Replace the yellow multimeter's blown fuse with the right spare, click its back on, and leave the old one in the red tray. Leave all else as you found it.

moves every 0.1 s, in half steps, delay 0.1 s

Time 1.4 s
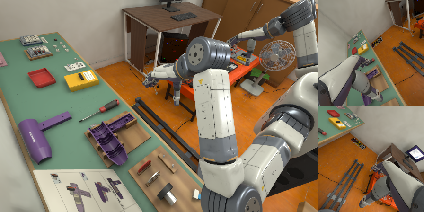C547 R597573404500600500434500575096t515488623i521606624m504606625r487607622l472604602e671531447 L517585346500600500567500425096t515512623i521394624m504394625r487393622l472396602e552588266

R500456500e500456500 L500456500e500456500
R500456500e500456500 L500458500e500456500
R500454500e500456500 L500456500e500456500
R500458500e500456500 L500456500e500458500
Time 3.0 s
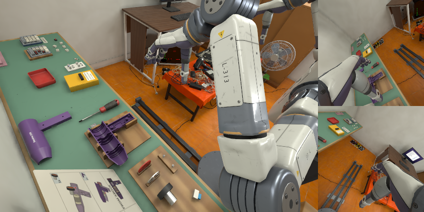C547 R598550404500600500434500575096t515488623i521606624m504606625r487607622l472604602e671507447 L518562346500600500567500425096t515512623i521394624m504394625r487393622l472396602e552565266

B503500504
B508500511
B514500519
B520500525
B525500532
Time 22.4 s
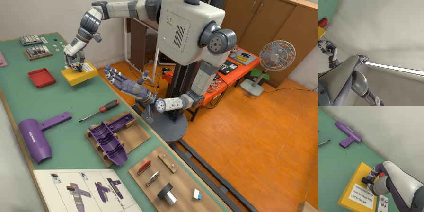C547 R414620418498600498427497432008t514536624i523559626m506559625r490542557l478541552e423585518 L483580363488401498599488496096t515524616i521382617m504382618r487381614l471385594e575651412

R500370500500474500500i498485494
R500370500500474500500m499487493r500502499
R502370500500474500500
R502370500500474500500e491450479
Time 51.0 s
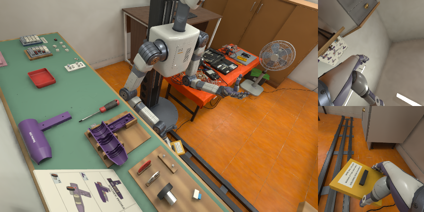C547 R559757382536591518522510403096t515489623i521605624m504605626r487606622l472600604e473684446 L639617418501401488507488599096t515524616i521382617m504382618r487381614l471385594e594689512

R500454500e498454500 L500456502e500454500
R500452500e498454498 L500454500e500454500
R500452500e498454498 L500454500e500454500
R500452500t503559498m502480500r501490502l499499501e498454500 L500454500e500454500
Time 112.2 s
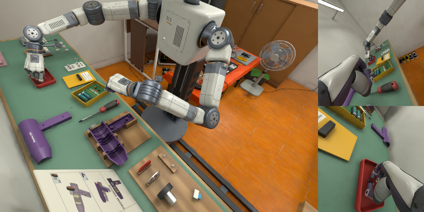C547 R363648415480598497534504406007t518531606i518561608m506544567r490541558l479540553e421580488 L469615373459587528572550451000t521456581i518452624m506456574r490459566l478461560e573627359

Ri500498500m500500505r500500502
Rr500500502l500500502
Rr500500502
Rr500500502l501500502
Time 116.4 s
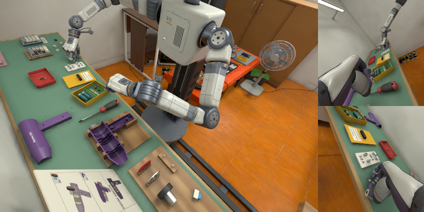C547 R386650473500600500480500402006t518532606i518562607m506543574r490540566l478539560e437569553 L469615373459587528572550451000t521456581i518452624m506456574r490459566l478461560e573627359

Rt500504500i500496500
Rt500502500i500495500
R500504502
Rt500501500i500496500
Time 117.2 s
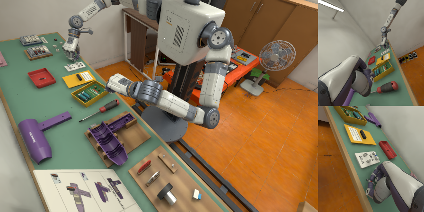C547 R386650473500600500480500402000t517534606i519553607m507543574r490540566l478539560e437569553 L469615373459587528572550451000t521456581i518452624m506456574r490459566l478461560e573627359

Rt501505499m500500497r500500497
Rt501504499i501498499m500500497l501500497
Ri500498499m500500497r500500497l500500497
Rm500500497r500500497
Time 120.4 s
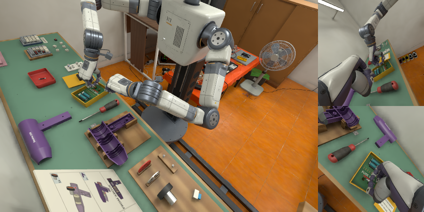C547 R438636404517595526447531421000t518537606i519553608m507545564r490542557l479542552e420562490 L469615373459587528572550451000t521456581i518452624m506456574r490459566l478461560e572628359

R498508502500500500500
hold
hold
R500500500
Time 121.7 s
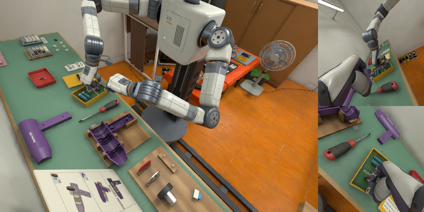C547 R438644404518595526446532422000t517537606i519553608m507545564r490542557l479542552e420565488 L469615373459587528572550451000t521456581i518452624m506456574r490459566l478461560e573627359

hold
R500504500t500504499i501494496
R500506500t500508497i502491494
R500508500t501510495i503489492
R500512502m500500499r500501499
R500516502l500500499
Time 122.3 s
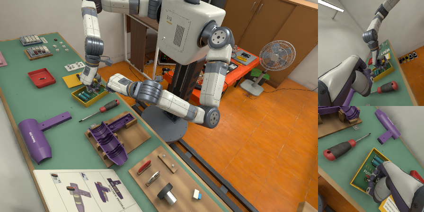C547 R438644404518595526446531422000t517537606i519553607m507545564r490542557l479542552e420566488 L469615374459587528572550451000t521456581i518452624m506456574r490459566l478461560e573627359

R500518502
R498520502t501510496r500501499
R498520502
R498520502
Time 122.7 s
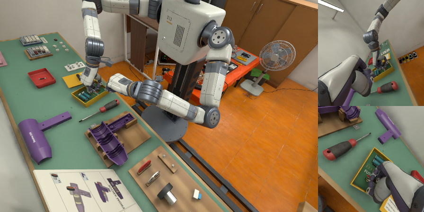C547 R438645404518595525446531422000t517537605i519552607m507545563r490543556l478542551e420567488 L469615374459587528572550451000t521456581i518452624m506456574r490459566l478461560e573627359

hold
hold
R498506502t501510498i502492495
R498498502t501508499
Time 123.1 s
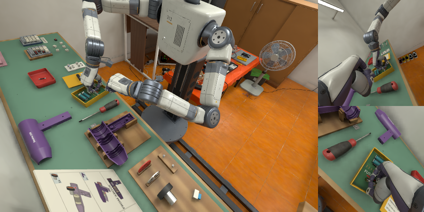C547 R438645404518595525446530422000t517536605i519552607m507545563r490543556l478542551e420567488 L469615374459587528572550451000t521456581i518452624m506456574r490459566l478461560e573627359

R498494502i502493496
R498492502t501506498
R500490502t500506498i501493495
R502490500t499505498
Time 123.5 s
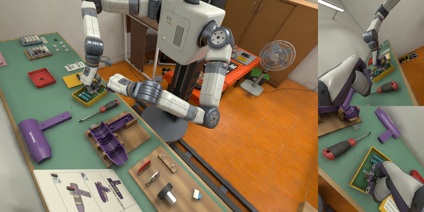C547 R437644405518595526446532422000t518537606i524552608m507545563r490543556l478542551e420566488 L469615373459587528572550451000t521456581i518452624m506456574r490459566l478461560e573627359

hold
R500496498
Rt502504498
Ri499494495
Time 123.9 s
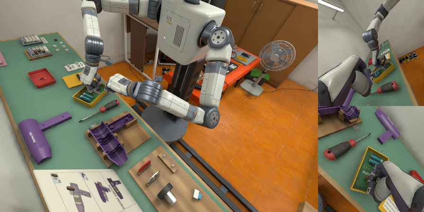C547 R438643405518595526446532422000t516538606i521553608m507545563r490543556l478542551e420566489 L469615373459587528572550451000t521456581i518452624m506456574r490459566l478461560e573627359

hold
R500500500
R500504500
R500506500
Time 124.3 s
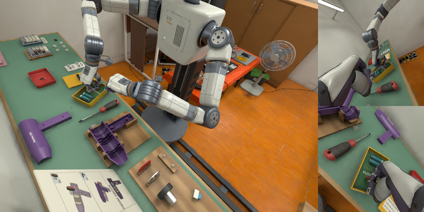C547 R438643404518595526446532422000t516537606i519553608m507545563r490543556l478542551e420566489 L469615373459587528572550451000t521456581i518452624m506456574r490459566l478461560e573627359

R500508500e499498496
Rt501502500i501497498
R500502500t499500500i500500501
Rt500498500i500502500
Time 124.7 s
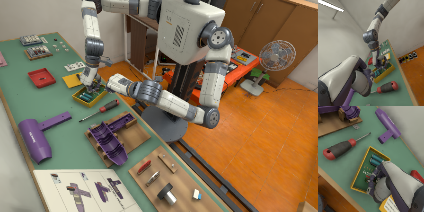C547 R438645404518595526446532422000t516537606i519553608m507545563r490543556l478542551e420566488 L469615373459587528572550451000t521456581i518452624m506456574r490459566l478461560e573627359

Rt500495500i499505500
Rt500495500i499505499
Rt501498500i499506500m500499504r500499502l500499501
Rm500499507r500498506l501498505
Ri500502500m500499507r500499504l500499504
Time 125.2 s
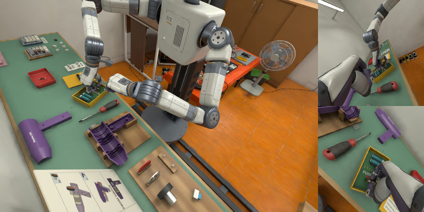C547 R438645404518595526446532422004t516532606i518559608m507544564r490543556l478541551e420566488 L469615373459587528572550451000t521456581i518452624m506456574r490459566l478461560e573627359

R500496500m500500506r500497504l500499503
R500486500m500500502r500498503l500500502
R500468500m499500503r500499504
R500450500r500501503l501500502
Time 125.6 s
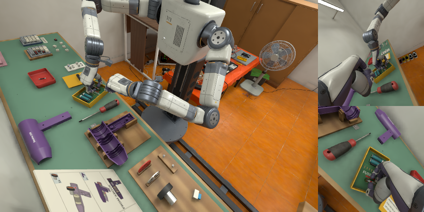C547 R438644404518595526446532422004t517533606i518561608m507543572r490540562l478540556e420565488 L469615373459587528572550451000t521456581i518452624m506456574r490459566l478461560e573627359

R500438500r500500502
R500432500r500500502l500500502
R500446500r500500501l500500502e501470508
R500470500e502482500
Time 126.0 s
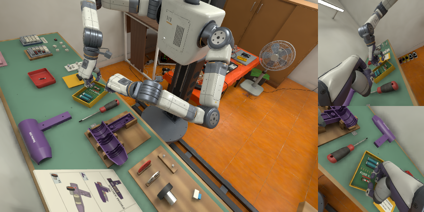C547 R438633405518595526446531422004t517533606i518561608m506543574r490540565l478540558e420561490 L469615373459587528572550451000t521456581i518452624m506456574r490459566l478461560e573627359

Re500492502
hold
hold
hold
Rt501497505i499505506m500500505
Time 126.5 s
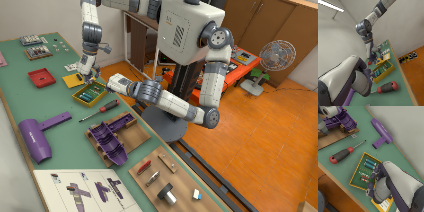C547 R438629405518595526446532422004t517533606i518561608m506543574r490540566l478540559e420558490 L469615373459587528572550451000t521456581i518452624m506456574r490459566l478461560e573627359

Rt501485514i498518515m499505522
Rt500469518i500532517m499527544
Rt499463512i505534510m500552545
Rt499470503i504524501m501553528
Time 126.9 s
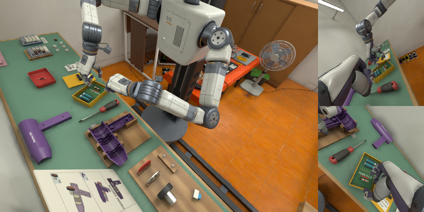C547 R438629405518595526446532422046t518511624i517588626m505556609r490540566l478540559e420558490 L469615373459587528572550451000t521456581i518452624m506456574r490459566l478461560e573627359

Rt498484498i505512498m501538508
Rm501518499
hold
Rt499507501i501495501m500497499
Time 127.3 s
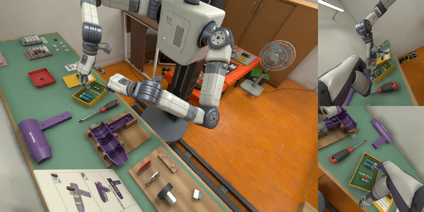C547 R438629405518595526446532422096t516489623i523605625m506604625r490540566l478540559e420558490 L469615373459587528572550451000t521456581i518452624m506456574r490459566l478461560e573627359

R493498505498502502500t499515501i501488501m500488500
R485496510497504505500t500515500m500487500
R476492518493506505500t500511500i500494499m500487500
R469492523493508507500t500512500i500493499m500488500
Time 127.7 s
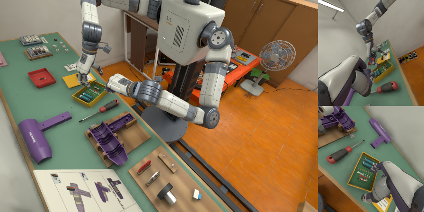C547 R436629406517596524444529422075t515503624i524593626m506593625r490540566l478540559e420558492 L469615373459587528572550451000t521456581i518452624m506456574r490459566l478461560e573627359

R462490530489510510500t500514500i500490499m500488500
R456490533490512512500t500512500i500489500m500488500
R451492537488514512500t500510500i500488500m500488500
R449496538488514512500t500507500i500488500m500490500e502502558
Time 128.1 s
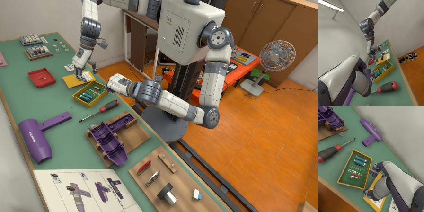C547 R428627411512598517437520425048t515517624i524582625m506578625r490540566l478540559e420558501 L469615373459587528572550451000t521456581i518452624m506456574r490459566l478461560e573627359

R449504538488514512500t500502500i500493500m500495500e504504556
R451510537488514512500t500502500i500495500m500497500e506510552
R453516535488512512500i500499500e506516554
R453520535487512510500t501509498i499495499m500495499r500500498l501500499e507514549
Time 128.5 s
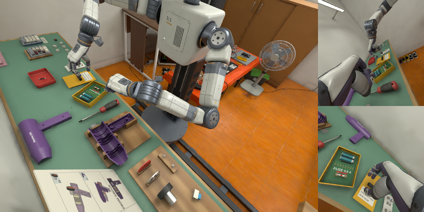C547 R418628418506600507429509430035t515522624i524572625m506571625r490540566l478540559e420559511 L469615373459587528572550451000t521456581i518452624m506456574r490459566l478461560e573628359

R458520530489512510500t500503500i500498500m500499500r500501500l501500500e506516544
R466520527491510509500t501510498i500494499m500495499r500500498l501500499e507516531
R473514520493508507500t499497501i500501501m500502501r500500501l500499501
R480512515495506505500
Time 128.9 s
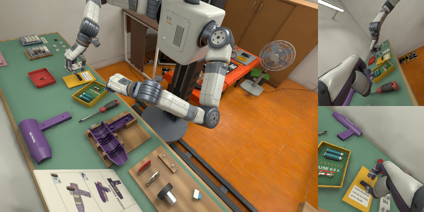C547 R410632423499600500424500435023t516529623i524567625m506567625r490540565l479540559e421562519 L469615373459587528572550451000t521456581i518452624m506456574r490459566l478461560e573627359

R487504508
Ri500501500
R498500500
Rt500499500
hold
R500508500
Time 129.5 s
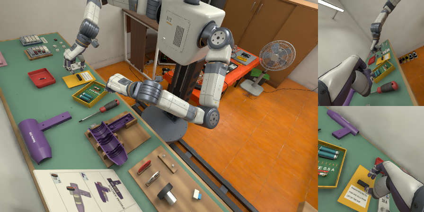C547 R408633424498600498423497436031t515524624i523570626m506570626r490540566l479539560e422564522 L469615373459587528572550451000t521456581i518452624m506456574r490459566l478461560e573627359

R500526500
R500538498500500502500
R502542498
R502536498
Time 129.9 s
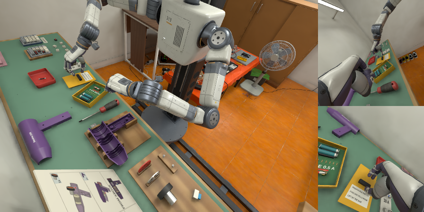C547 R408636424498600498423497436031t515524624i523570626m506570626r490540566l479539560e422565521 L469615373459587528572550451000t521456581i518452624m506456574r490459566l478461560e573627359

R500532502
R500522502
R500512502
R500506500
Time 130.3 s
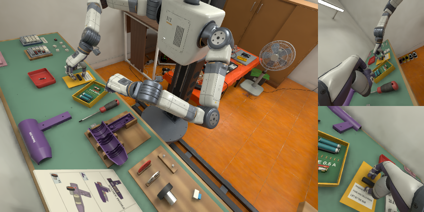C547 R408642424497600498423497436031t515524624i523570626m506570626r490540566l479539560e421568520 L469615373459587528572550451000t521456581i518452624m506456574r490459566l478461560e573627359

Rt501505500i500494500m500495500
hold
Rt501505500i500494500m500494500
Rt501506500i500494500m500494500
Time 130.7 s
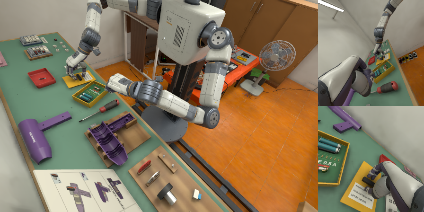C547 R408642424497600498423497436026t514525625i523566626m506566626r490540566l479539560e421568520 L469615374459587528572550451000t521456581i518452624m506456574r490459566l478461560e573627359

Rt501505500i500494500m500494500
Rt500506500m500497500
Rt501507499i500499499m500500499
Rt500508499
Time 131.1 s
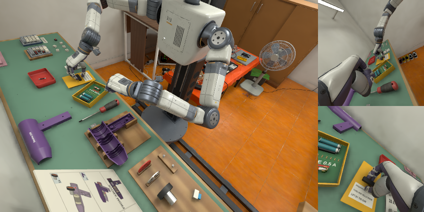C547 R408642424497600498423497436019t515527625i524561626m506561626r490540566l479539560e421568520 L469615373459587528572550451000t521456581i518452624m506456574r490459566l478461560e573627359

Rt500508499
hold
Rt500505500
Rt500505500
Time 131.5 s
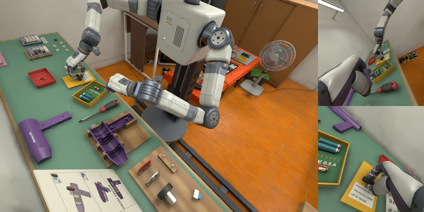C547 R408642424497600498423497436014t515534624i524562626m506563625r490540566l479539560e421568520 L469615374459587528572550451000t521456581i518452624m506456574r490459566l478461560e573627359

Rt501503499i500498499m500498499
Rt502511496i499493498m500494498r500500498l500501498
Rt502519493i498489497m500490496r500500497l501500497
Rt503522491i498488496m499489495l501500497
Rr500500497l501501497
Ri498488496r500500497l501501497
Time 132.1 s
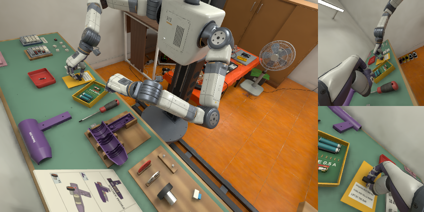C547 R408642424497600498423497436009t515537624i523561625m506561625r490540563l479539557e421568520 L469615373459587528572550451000t521456581i518452624m506456574r490459566l478461560e573627359

Rm500490496
Rr500500497l500500498
hold
Rt502521492r500501497l500500498
R500494500
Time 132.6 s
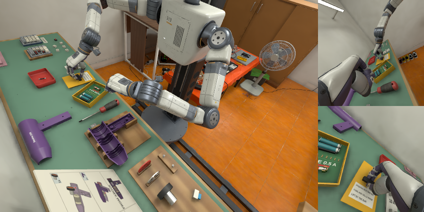C547 R408642424497600498423497436009t515537624i523561625m506561625r490540559l479540554e421568520 L469615374459587528572550451000t521456581i518452624m506456574r490459566l478461560e573627359

R500474502
R500444500r499501499l500501499e501472510 Le500502500
R501414496e503462510
R513406480500492500500e501458496
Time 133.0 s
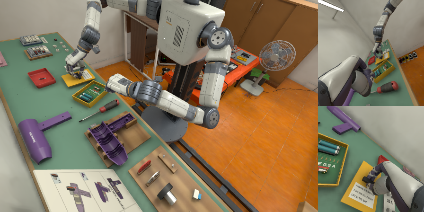C547 R408638424497600498423497436009t514537624i523560625m506561625r490541557l479540552e422566521 L469615373459587528572550451000t521456581i518452624m506456574r490459566l478461560e573627359

R532424453500480500500i499489496r500501499l500501499
R550452426500470500500
R562484410500464498500
R563500406500462498500e488496419
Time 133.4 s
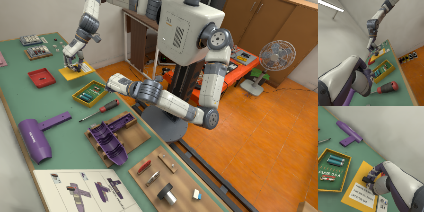C547 R413624417497600498430497428009t514537624i524560625m507561625r490542556l478542551e421560517 L469615374459587528572550451000t521456581i518452624m506456574r490459566l478461560e572628358

R561508406500462500500e492496414
R555508417500466500500e495494426
R545508435500472500500
R530504457500482500500
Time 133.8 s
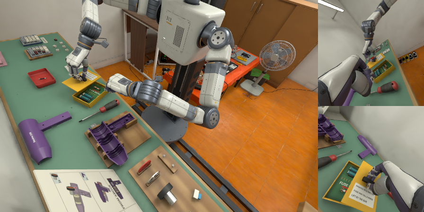C547 R425624399498600498450497414009t514537624i524560625m507561625r490542556l478542551e420559501 L469615373459587528572550451000t521456581i518452624m506456574r490459566l478461560e573627359

R515502480498490500500
R505500495
hold
hold
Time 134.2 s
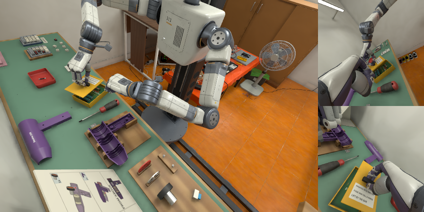C547 R429625394498600497458497409009t514537624i524560625m507561625r490542556l478542551e420559496 L469615373459587528572550451000t521456581i518452624m506456574r490459566l478461560e572628359

R511514504500504500500
R521528507502506500500
R525538508502506500500
R519536507
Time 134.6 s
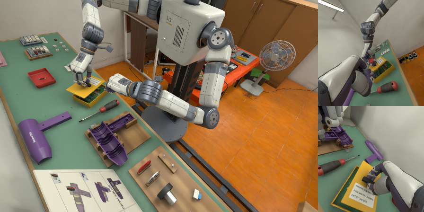C547 R431627394499600498456497410009t514537624i524560625m507561625r490542556l478542551e420561496 L469615373459587528572550451000t521456581i518452624m506456574r490459566l478461560e572628359

R515532506500504500500
R508526503t504521491r500501499
R504522499
R500520500
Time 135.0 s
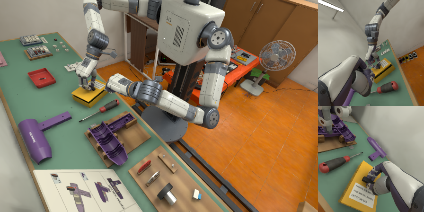C547 R434633396499600498453498412009t515537624i524560625m507561625r490542556l478542551e419564495 L469615373459587528572550451000t521456581i518452624m506456574r490459566l478461560e572628359

R500520500e501506494
R498518500e501504492
R500524500
R498530500
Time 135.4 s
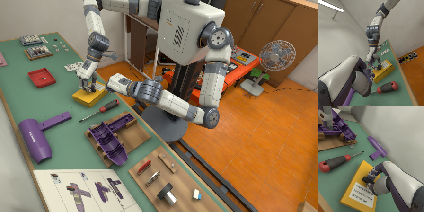C547 R434635395498600497453497412009t515537624i524560625m507561625r490543556l478542551e419565494 L469615374459587528572550451000t521456581i518452624m506456574r490459566l478461560e572628359

R498538502
R498542502
R498544502
hold
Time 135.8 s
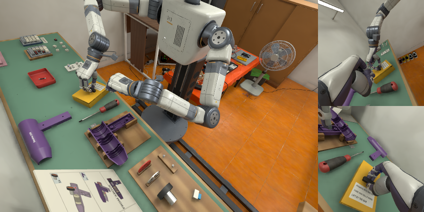C547 R434636395498600497453496412009t515537623i524560625m507561625r490543556l478542551e419566494 L469615374458587528572550451000t521456581i518452624m506456574r490459566l478461560e573627359

hold
R498524502t503524491i498488496m499488495
R498506502t503525490
R498494500
R498486502i497487495m499488494
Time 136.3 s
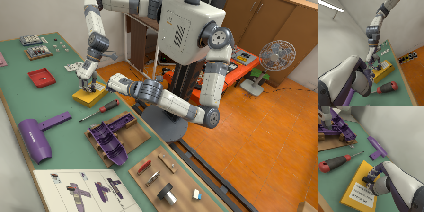C547 R434635395499600498453497412009t515537624i524560625m506561625r490543556l478542551e419566494 L469615374459587528572550451000t521456581i518452624m506456574r490459566l478461560e573628359

R494482511500506502500
R485484520500512502500e499486518
R479490523500514500500
R479492521500514500500
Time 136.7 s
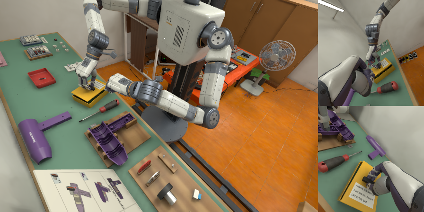C547 R433633397498600498450498413009t514537624i523560625m506560625r490543556l478542551e419564496 L469615374459587528572550451000t521456581i518452624m506456574r490459566l478461560e572627359

R488496516
R495496507
hold
hold
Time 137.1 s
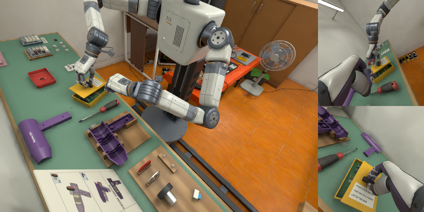C547 R430632400498600498445498416009t514537624i523560625m506560625r490543556l478542551e419563499 L469615373459587528572550451000t521456581i518452624m506456574r490459566l478461560e573627359

hold
R509500491500494500500
R517502481498486500500
R523504474498482500500
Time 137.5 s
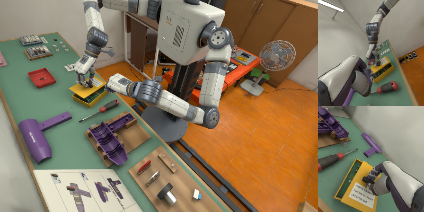C547 R431632399498600498447498415009t514537624i523560625m506560625r490543556l478542551e419563499 L469615374459587528572550451000t521456581i518452624m506456574r490459566l478461560e573627359

R523508474498482500500
R516512482
R507516493
R500516500
